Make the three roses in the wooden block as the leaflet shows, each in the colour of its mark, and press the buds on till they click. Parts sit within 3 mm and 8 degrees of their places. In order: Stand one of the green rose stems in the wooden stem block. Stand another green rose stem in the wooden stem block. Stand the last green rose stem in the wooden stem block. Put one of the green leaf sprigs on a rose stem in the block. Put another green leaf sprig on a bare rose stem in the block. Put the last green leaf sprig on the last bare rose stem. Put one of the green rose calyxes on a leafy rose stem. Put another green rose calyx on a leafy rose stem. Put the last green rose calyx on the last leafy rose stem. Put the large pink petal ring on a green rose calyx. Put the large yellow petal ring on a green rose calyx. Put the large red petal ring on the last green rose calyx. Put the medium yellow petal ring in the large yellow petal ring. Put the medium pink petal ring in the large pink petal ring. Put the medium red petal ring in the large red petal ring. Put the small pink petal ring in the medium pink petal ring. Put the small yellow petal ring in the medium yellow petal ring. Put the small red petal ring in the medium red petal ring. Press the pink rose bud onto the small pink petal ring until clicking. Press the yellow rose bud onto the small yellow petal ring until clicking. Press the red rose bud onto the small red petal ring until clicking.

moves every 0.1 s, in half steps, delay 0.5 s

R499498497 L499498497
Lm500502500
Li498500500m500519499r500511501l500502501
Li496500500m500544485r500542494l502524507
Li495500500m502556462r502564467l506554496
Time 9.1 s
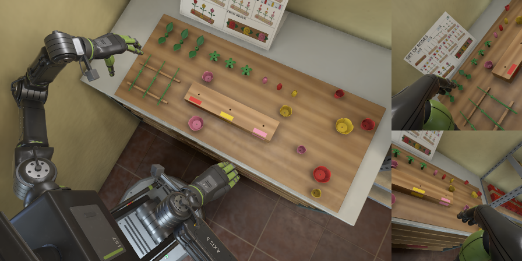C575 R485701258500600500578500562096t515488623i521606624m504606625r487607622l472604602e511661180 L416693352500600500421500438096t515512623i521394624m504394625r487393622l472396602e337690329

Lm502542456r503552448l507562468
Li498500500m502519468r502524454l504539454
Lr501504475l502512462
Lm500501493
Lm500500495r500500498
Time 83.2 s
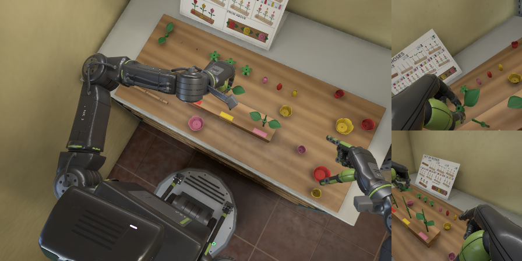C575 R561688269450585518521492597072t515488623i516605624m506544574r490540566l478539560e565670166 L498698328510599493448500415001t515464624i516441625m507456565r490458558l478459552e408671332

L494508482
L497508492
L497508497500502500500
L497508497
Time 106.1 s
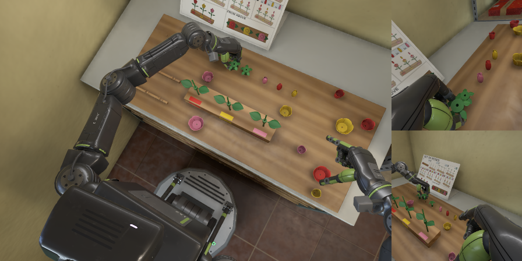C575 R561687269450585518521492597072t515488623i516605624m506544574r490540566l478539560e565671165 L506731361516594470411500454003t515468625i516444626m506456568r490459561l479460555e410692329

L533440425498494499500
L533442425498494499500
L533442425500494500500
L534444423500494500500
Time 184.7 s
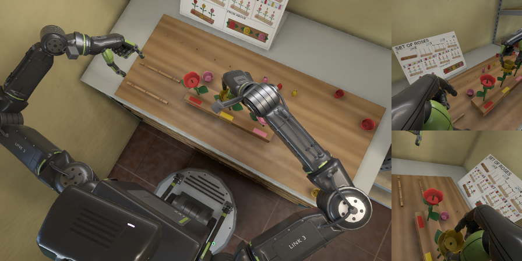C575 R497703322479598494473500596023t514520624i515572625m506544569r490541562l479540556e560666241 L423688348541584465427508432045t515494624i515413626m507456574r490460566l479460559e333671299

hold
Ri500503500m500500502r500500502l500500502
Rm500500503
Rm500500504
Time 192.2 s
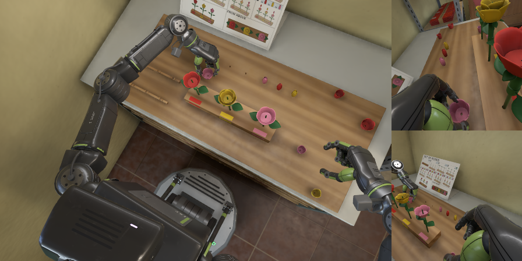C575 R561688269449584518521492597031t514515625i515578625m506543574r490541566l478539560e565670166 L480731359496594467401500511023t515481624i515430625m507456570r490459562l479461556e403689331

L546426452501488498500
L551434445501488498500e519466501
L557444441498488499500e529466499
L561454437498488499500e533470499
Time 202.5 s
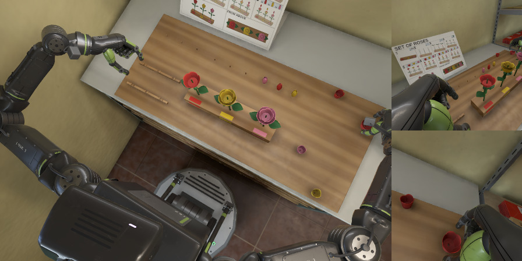C575 R618745305484598513564500577036t515512625i515582625m506543574r490541566l478539560e569685218 L424688348541585466427508432031t515485625i515421626m506456574r490460566l478461559e333671299

hold
Ri500495500
Rt500504500i500495500 L499498497
Rt500504500i500495500
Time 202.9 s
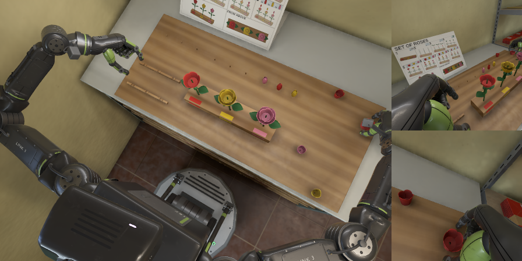C575 R618747305484598513564500577036t515512625i515582625m506543574r490541566l478539560e569686218 L424688348541585466427508432031t515485625i515421626m506456574r490460566l478461559e333671299

Rt500504500i500495500
R499498497t500504500i500495500
Rt500503499i500497499
Rm500500498r500500498l501500498
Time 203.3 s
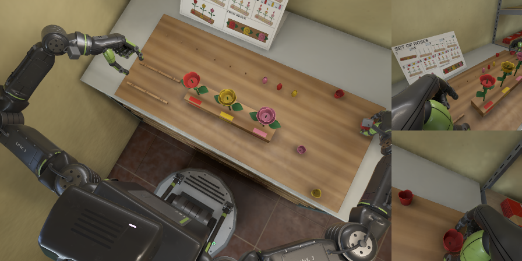C575 R618747305484598513564500577027t515517625i515575625m506543574r490541566l478539560e569686218 L424688348541585466427508432031t515485625i515421626m506456574r490460566l478461559e333671299

Rt500505499i500495499m500500497r500500497
Rm500500497l501500497
Rm500500497r500500498
hold
R498494499
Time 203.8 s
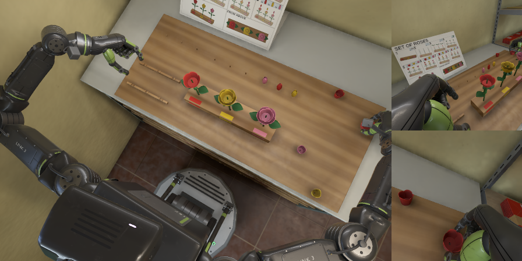C575 R618747305484598513564500577024t515519624i515573625m506543574r490541566l478539560e569686218 L424688348541585466427508432031t515485625i515421626m506456574r490460566l478461559e333671299

R494482500
R487466501500498500500
R465450505500496500500
R441438512500494500500
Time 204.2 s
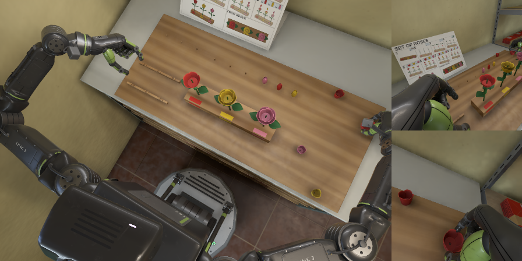C575 R618747305484598513564500577024t515519624i515573625m506543570r490540562l479539556e569686218 L424688348541585466427508432031t515485625i515421626m506456574r490460566l478461559e333671299

R424438516500492500500
R414442518500492500500e506468481
R411448521499492502500e503470493
R409452521499492502500
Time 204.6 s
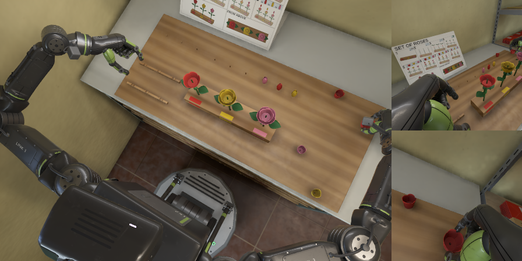C575 R615741306484598513563500578024t515519624i515573625m506543569r490540562l479539556e570682215 L424688348541585465427508432031t515485625i515421626m506456574r490460566l478461559e333671299

R409456521500490500500
R409456521500490500500
R406456522499492502500
R405458521499492502500e494478524
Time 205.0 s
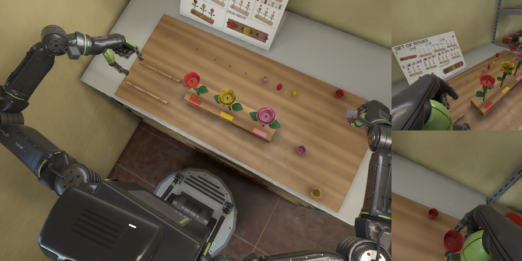C575 R596728310484598512558500581024t515519624i515573625m506543569r490540562l479539556e571675210 L424688347541584466427508432031t515485625i515421626m506456574r490460566l478461559e333671299

R405462521500492500500
R406462522500492500500
R406462522499492502500
R406464522500492500500
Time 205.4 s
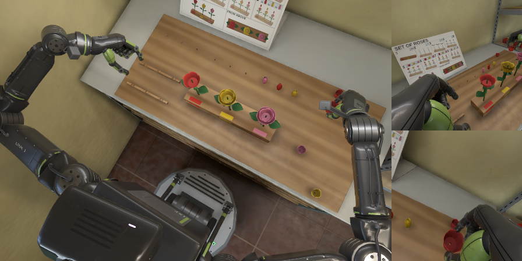C575 R576719315483598511553500585024t515519624i515573625m506543569r490540562l479539556e571672212 L424688348541585465427508432031t515485625i515421626m506456574r490460566l478461559e333671299

R405464521500490500500e484480548
R405464521499490502500e481476551
R405466521500492500500e476472553
R403472520500492500500
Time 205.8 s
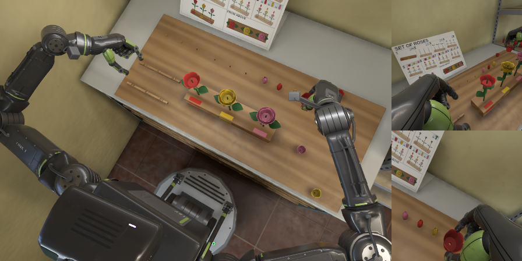C575 R555711321482598510548500588024t515519624i515573625m506543569r490540562l479539556e570668219 L424688348541584466427508432031t515485625i515421626m506456574r490460566l478461559e333671299

R405468521502492501500
R405466521502492501500
R405472521500492500500
R405472521499492502500e453474561
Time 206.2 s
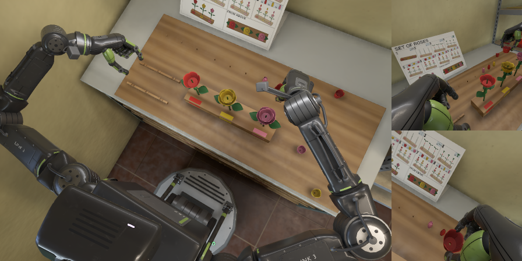C575 R534703326482598508542500591024t515519624i515573625m506543569r490540562l479539556e566663230 L424688348541585465427508432031t515485625i515421626m506456574r490460566l478461559e333671299

R403474520499492502500e450474557
R403478520500492500500e446480557
R402480522502492501500e442484556
R403484520502492501500e439486553
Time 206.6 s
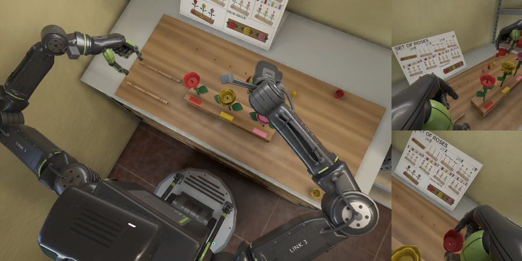C575 R512697331481598508536500593024t515519624i515573625m506543569r490540562l479539556e558659242 L423688348541584466427508432031t515485625i515421626m506456574r490460566l478461559e333671299

R410494519500492500500e439492548
R420504516500494500500e441498543
R445514512502496501500
R472522504
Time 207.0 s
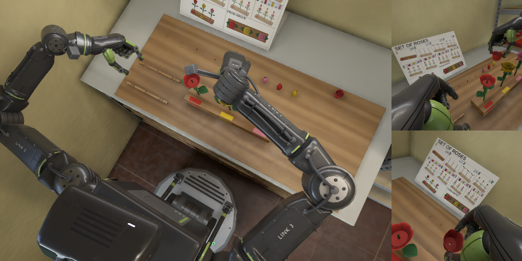C575 R487692337480598506530500595024t515519624i515573625m506543569r490540562l479539556e546654255 L423688348541584465427508432031t515485625i515421626m506456574r490460566l478461559e333671299

R492516499502498501500
hold
hold
hold
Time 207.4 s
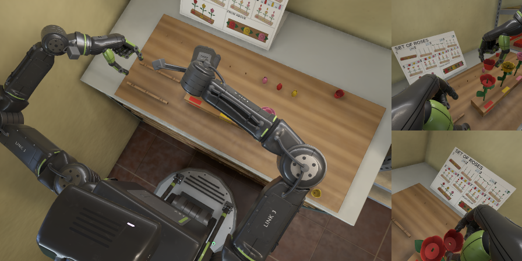C575 R473693341480598505526500597024t515519624i515573625m506543569r490540562l479539556e535653264 L423688348541584465427508432031t515485625i515421626m506456574r490460566l478461559e333671299

hold
R495500491
R490504487
R488508486
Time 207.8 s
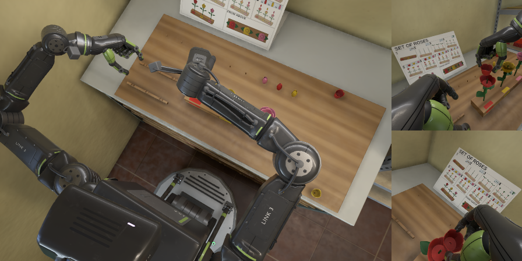C575 R472696341480598505525500597024t515519624i515573625m506543569r490540562l479539556e534654264 L424688348541585466427508432031t515485625i515421626m506456574r490460566l478461559e333671299

R486508486
R491506490
R496506494
R500508496
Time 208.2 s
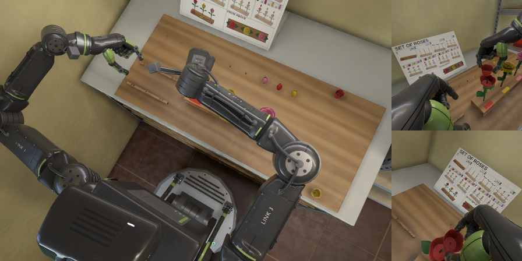C575 R470697340480598505525500597024t515519624i515573625m506543569r490540562l479539556e534655264 L423688348541584466427508432031t515485625i515421626m506456574r490460566l478461559e333671299

R501508498
R501508498
R502510496
hold
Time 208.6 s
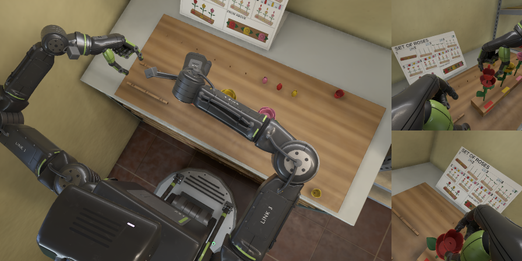C575 R468698339480598505525500597024t515519624i515573625m506543569r490540562l479539556e534655265 L423688348541584465427508432031t515485625i515421626m506456574r490460566l478461559e333671299

hold
hold
hold
Rt499504500r499501499l500501499
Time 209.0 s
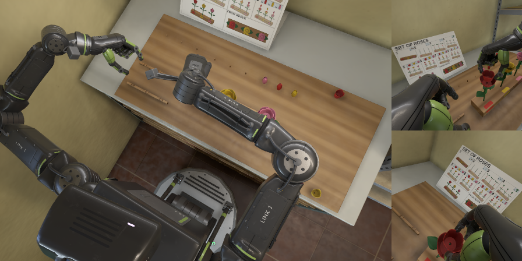C575 R468701339480598505525500597024t515519624i515573625m506543569r490540562l479539556e534657265 L423688348541584465427508432031t515485625i515421626m506456574r490460566l478461559e333671299

R503498497
hold
hold
hold
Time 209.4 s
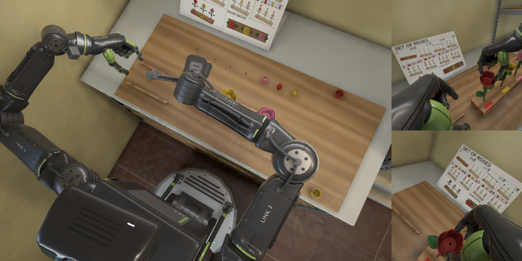C575 R468701339480598505525500597024t515519624i515573625m506543569r490540562l479539556e534657265 L423688348541584465427508432031t515485625i515421626m506456574r490460566l478461559e333671299

R502504496
R502510496
R503512499
R503510499t501503500i501497500
Rt500501500i500499500
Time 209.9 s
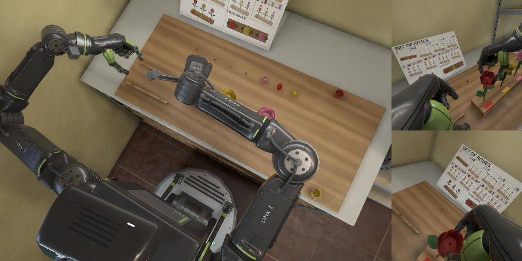C575 R469701339480598505525500597024t514519625i515572625m506543569r490541561l479540556e534657265 L423688348541584466427508432031t515485625i515421626m506456574r490460566l478461559e333671299

R502500496t500499500i500501500
Rt500497500i500503500
Rt500496500i500504500
hold
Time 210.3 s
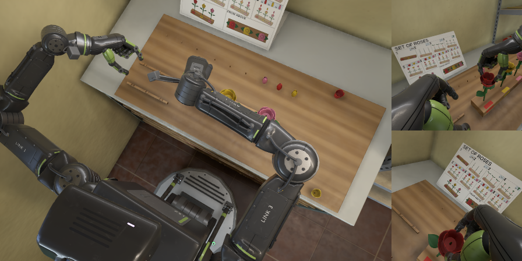C575 R469704339480598505525500597024t514519625i515573625m506543569r490541561l479540556e535659265 L423688348541584466427508432031t515485625i515421626m506456574r490460566l478461559e333671299

Ri500503500m500500502r500500502l500500502
Rt501500500m500500503r500499503
Rm500500504
Rr500500502l500500502
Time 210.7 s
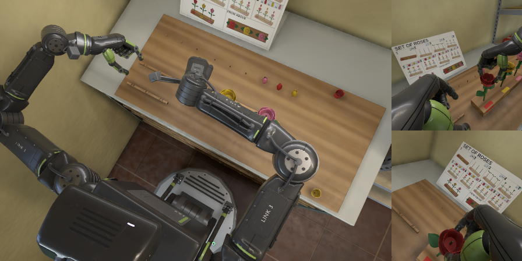C575 R469704339480598505525500597028t514516625i515575625m506543569r490541561l479540556e535659265 L423688348541584465427508432031t515485625i515421626m506456574r490460566l478461559e333671299

Rr500500502
Rm500500501
Rl501499501
R502496496t500501500
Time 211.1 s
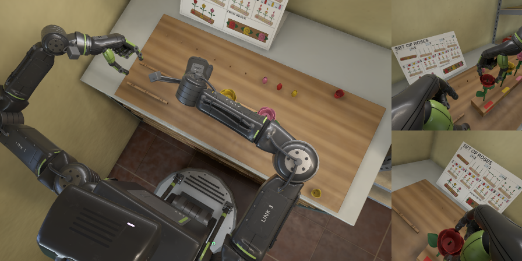C575 R469704339480598505525500597031t514515625i515578625m506543572r490541564l478540557e535659265 L423688348541584465427508432031t515485625i515421626m506456574r490460566l478461559e333671299

R508484492t500505500i500496500m500500499r500500499l501499499
R519472486t500504500m500501500r501500500l501500500e514480486
R545466471t500504500m500500499r500500499l500500499
R571466456500498500500t500501500i500499500m500500501r500500501l500500501
R585470447499498502500
R589474444499498502500
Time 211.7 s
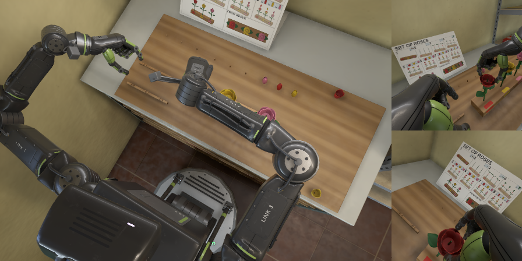C575 R470703338480598505525500597029t515516625i515578625m506543574r490540566l479539559e535658264 L423688348541584465427508432031t515485625i515421626m506456574r490460566l478461559e333671299

R589480444e567498424
R589486444500496500500e563502418
R589490444499496502500e557510415
R589494444e551516413
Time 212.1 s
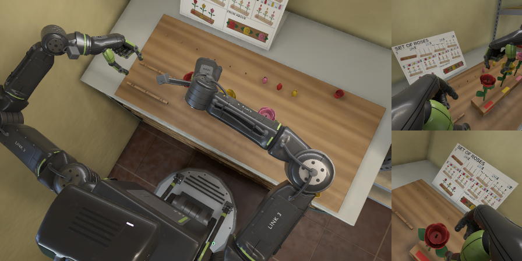C575 R481697332480598506525500597025t515519625i515575625m506543574r490540566l479539559e547656254 L423688348541584465427508432031t515485625i515421626m506456574r490460566l478461559e333671299

R591500443499498502500e543520412
R591504443e535520411
R590510445500498500500e530522408
R589516444500498500500e523526410
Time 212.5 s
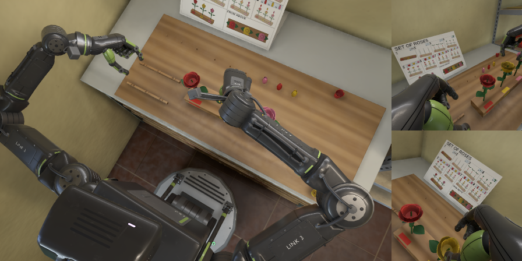C575 R503693318478597505523500597025t515519625i515575625m506543574r490540566l479539560e561657236 L423688348541584466427508432031t515485625i515421626m506456574r490460566l478461559e333671299

R586522445499498502500e516524409
R585530447499498502500
R584540450499498502500
R578550453
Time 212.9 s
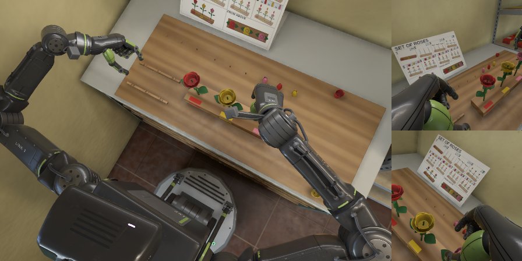C575 R523695306478597505521500598025t515519625i515575625m506543574r490540566l479539560e570661215 L424688348541584465427508432031t515485625i515421626m506456574r490460566l478461559e333671299

R571562456500498500500
R562572461
R550582469502498501500
R539590475
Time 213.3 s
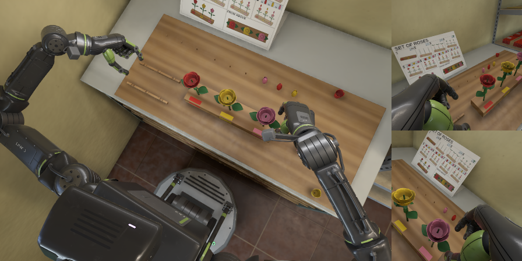C575 R539700296476597505520500598025t515519625i515575625m506543574r490540566l479539560e572667196 L424688348541584466427508432031t515485625i515421626m506456574r490460566l478461559e333671299

R525590482500498500500
R515584489500498500500
R507564494
R503542497500500500500e501502507
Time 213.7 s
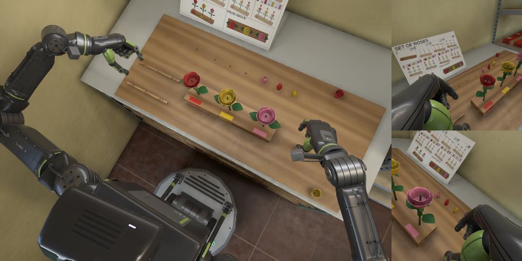C575 R554715287476597504519500598025t515519625i515575625m506543574r490540566l479539560e571673184 L424688347541584466427508432031t515485625i515421626m506456574r490460566l478461559e333671299

R500520500
hold
R499498497
hold
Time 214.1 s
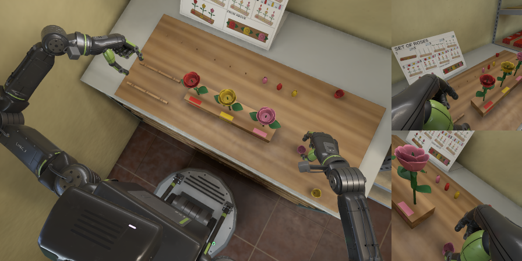C575 R559736283475597504517500599025t515519625i515575625m506543574r490540566l479539560e570677182 L424688348541585466427508432031t515485625i515421626m506456574r490460566l478461559e333671299

R501500498
R503508499
R506518500
R508526501
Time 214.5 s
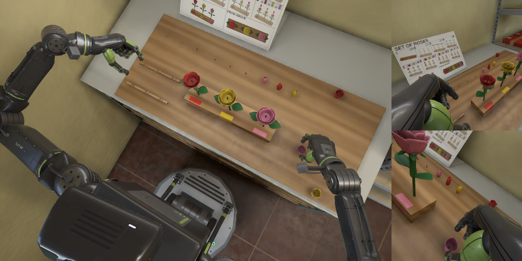C575 R559739283475597504517500599025t515519625i515575625m506543574r490540566l479539560e571677183 L424688348541585466427508432031t515485625i515421626m506456574r490460566l478461559e333671299

R506528500
R503524499
R501518498
R499510497
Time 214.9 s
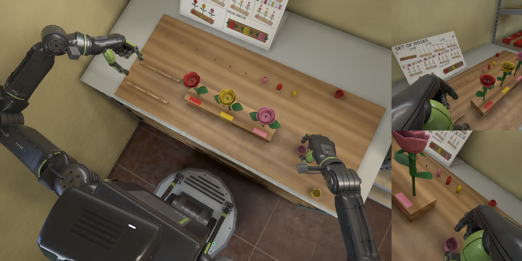C575 R560741283475597504517500599025t515519625i515575625m506543574r490540566l479539560e571677183 L424688347541585466427508432031t515485625i515421626m506456574r490460566l478461559e333671299

hold
hold
Rt500506500i500495500
hold
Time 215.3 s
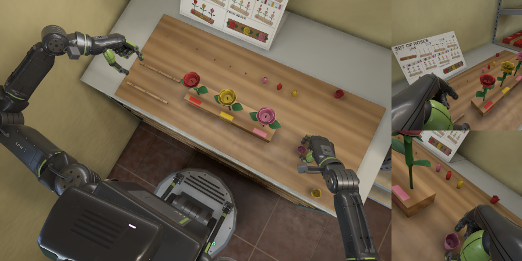C575 R561746284475597504517500599025t515519625i515575625m506543574r490540566l479539560e571679185 L424688348541585466427508432031t515485625i515421626m506456574r490460566l478461559e333671299

Ri500495500
Rt500506500i500495500
Rt500505500i500495500
Rt500505500i500495500
Rt500503499i500497499r500500499
